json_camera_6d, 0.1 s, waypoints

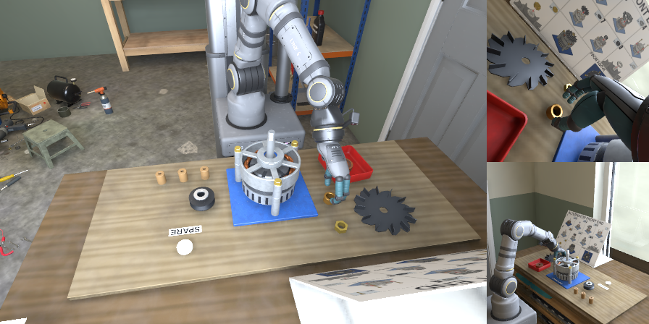R 201 64 639, 1 74 67, 14 66 -74, 39, tips 13 14 104, 20 65 105, 5 65 105. Base. Camera 527, -1 -74 -67
{"arm": {"position": [0.201, 0.064, 0.639], "rotation": [0.990, -0.100, 0.095, 0.138, 0.661, -0.738], "gripper": 0.039, "thumb": [0.013, 0.014, 0.104], "index": [0.020, 0.065, 0.105], "middle": [0.005, 0.065, 0.105]}, "base": [0.000, 0.000, 0.000]}

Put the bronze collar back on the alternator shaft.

{"arm": {"position": [0.202, 0.079, 0.653], "rotation": [0.989, -0.106, 0.101, 0.146, 0.659, -0.738], "gripper": 0.039, "thumb": [0.013, 0.013, 0.105], "index": [0.020, 0.065, 0.105], "middle": [0.005, 0.065, 0.105]}, "base": [0.000, 0.000, 0.000]}
